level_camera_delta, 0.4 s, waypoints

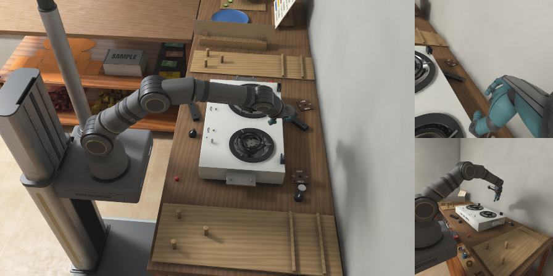R 251 945 924, -4 98 20, 96 -2 26, 25, tips 13 14 90, 13 65 92, 5 37 62. Base. Camera 1140, 0 74 67, 100 0 0

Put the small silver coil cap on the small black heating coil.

R500562500500500500499t500500500i500500500m500499501 B500500500
